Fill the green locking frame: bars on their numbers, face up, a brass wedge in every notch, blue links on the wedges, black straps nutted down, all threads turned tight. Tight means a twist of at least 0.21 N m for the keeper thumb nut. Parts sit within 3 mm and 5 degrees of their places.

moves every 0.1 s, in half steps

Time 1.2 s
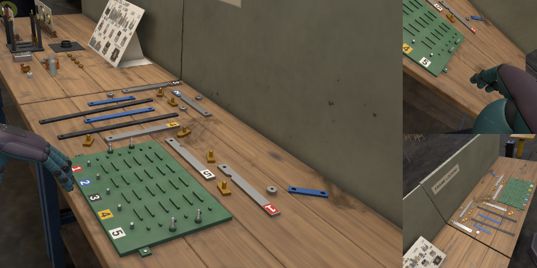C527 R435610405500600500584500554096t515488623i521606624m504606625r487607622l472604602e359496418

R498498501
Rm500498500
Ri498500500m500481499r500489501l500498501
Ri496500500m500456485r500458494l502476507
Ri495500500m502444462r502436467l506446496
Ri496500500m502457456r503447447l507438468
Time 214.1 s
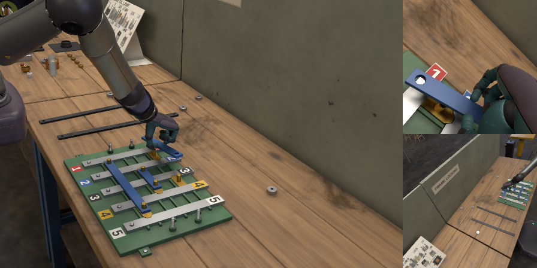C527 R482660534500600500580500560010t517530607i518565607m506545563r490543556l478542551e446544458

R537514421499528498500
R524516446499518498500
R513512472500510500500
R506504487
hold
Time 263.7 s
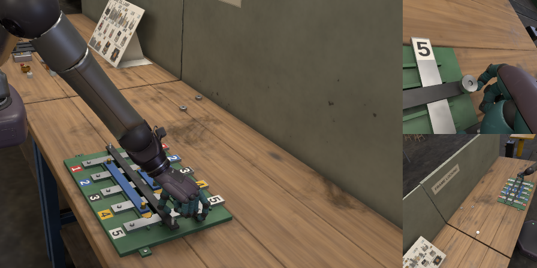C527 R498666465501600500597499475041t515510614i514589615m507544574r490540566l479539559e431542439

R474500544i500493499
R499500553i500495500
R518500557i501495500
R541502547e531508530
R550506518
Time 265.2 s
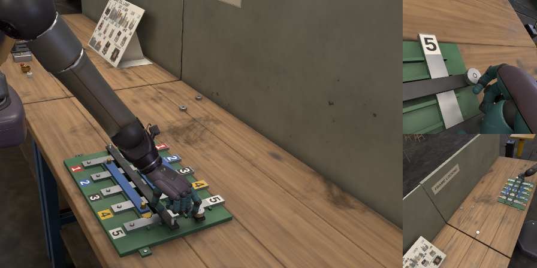C527 R495666468501600499596499473037t515510614i514581615m507544574r490540566l479539559e431543439

R540502543
R550504515i499504501
R542504480i499506501
R525502455i499507501
R500500442i499507501
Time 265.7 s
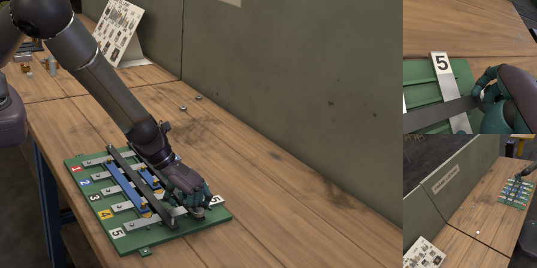C527 R503666473501600500597499476036t515510614i516579615m507544574r490540566l479539559e435543444

R479500439i498507501e471498466
R460500450i497502500
R449502481i497493500
R458500520i499491499
R475500543i500493500
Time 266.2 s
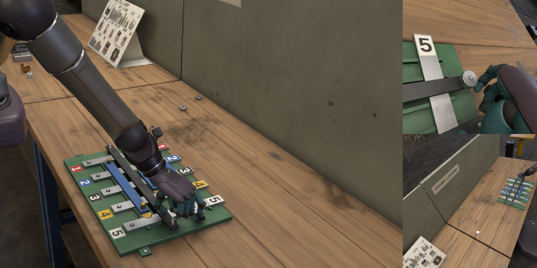C527 R497666466501600500597499475040t515511613i514587615m507544574r490540566l479539559e430543438

R499500553i501494500
R519502555i501496500e529508526
R539502541e532510527
R548504511
R541504478i500505500
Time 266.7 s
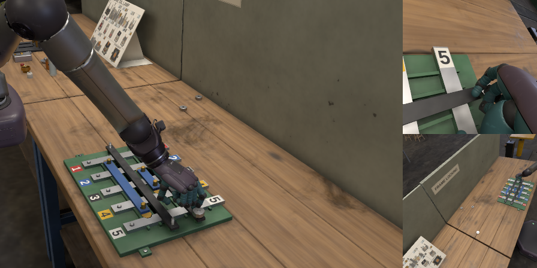C527 R500666474501600500597499475035t515510614i515578614m507544574r490540566l479539559e435544442

R529502457t501504496i501500493
R527502454t501505493i500500493
R531502456t501510494i499500495
R536500460t501504496i498499498
R533500466t500504498i497501499
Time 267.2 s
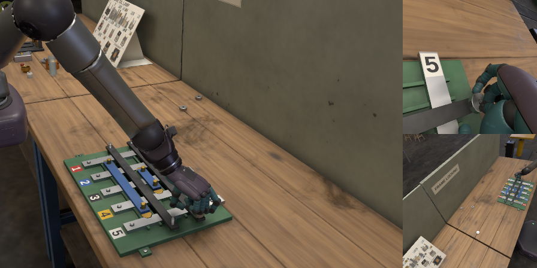C527 R507667468500600499597500476028t516518607i517578608m507544574r490540566l479539559e436544443

R523500485t500500499i499499500
Rt500505499i500495498m500500499r500500498l500500499
Rt501502500i501495500m499500501r500500501l500499500
Rt500503500i500496499m499500500r500500499
Rt500500501i500499501m500500501r500500501l500500501
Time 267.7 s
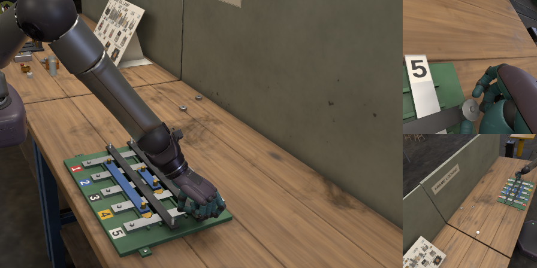C527 R510668466500600500597500475021t516522606i517573607m506544574r490540565l479539559e437545444

Rt500501500i501497499m500500499r500500499l500501500
Rt500499500i500500501m500500501r500500501
hold
Rm500500501l501500500
R496498501
R496496501t501505500i501495499
hold
Ri501495500
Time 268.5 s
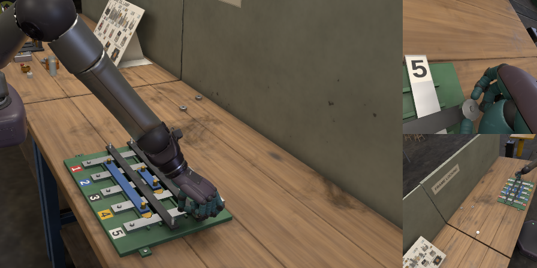C527 R510667466500600500597499475017t517524606i518568607m506544575r490540566l479540559e437544444

Rt500498500i500495500
R498498501
Ri500495500
Rt500503499i500497499m500500499r500500499
Rt501511497i502491496m500500497r500500497l500500498
Rt501518494i503486491
Rt501517494i503484491m500500497r500500497l500500497
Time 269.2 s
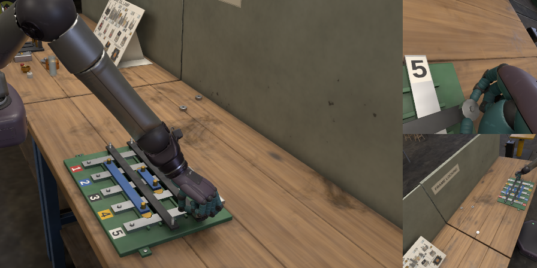C527 R510667466500600500597499475014t517525606i518565608m506543572r490540564l479540558e437544444

R498498501500508500500t502519493i504482490m500500497r500500497
R497498499500520500500i504481490m500500497r500500497l501500498e506504506
R497500499500534500500m500500497r500500497l501501498
R497500499500540500500t502518492i504481489m500500497r500500497l501501498
R497500499500542500500
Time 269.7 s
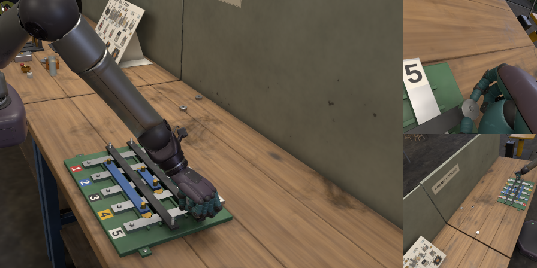C527 R509667466500600500592500461014t517526607i517565608m506544568r490540560l479540554e438545446

R497500499500542500500m500500497r500501497l500500498
R498500501500542500500e518508520
R498500501500544500500m500500497l500500498
R498500501500544500500
R498500501500544500500m500501498r499501499l500501499
